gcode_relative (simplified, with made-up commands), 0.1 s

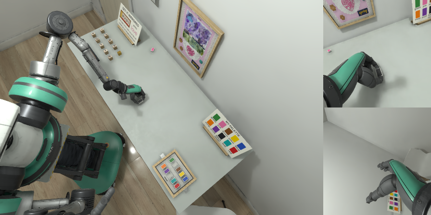R 515 -99 559, 67 72 17, 74 -65 -13, 96, tips 15 -12 123, 21 106 124, 4 106 125, -13 107 122, -28 104 102. L 390 385 32, 29 -26 -92, -69 -73 0, 14, tips 15 -26 124, 16 -67 125, 6 -44 71, -10 -40 63, -21 -40 56. Base. Camera 567 4 1004, -4 35 -94, 98 18 3

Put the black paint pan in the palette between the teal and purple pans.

T2 G91 G1 X10.4 Y-16.5 Z5.9 A-1.3 B-1.4 C0.0 S0.2
T2 M100 (middle) 0.0 0.0 -0.9
T2 M100 (little) -0.5 -0.1 -1.2
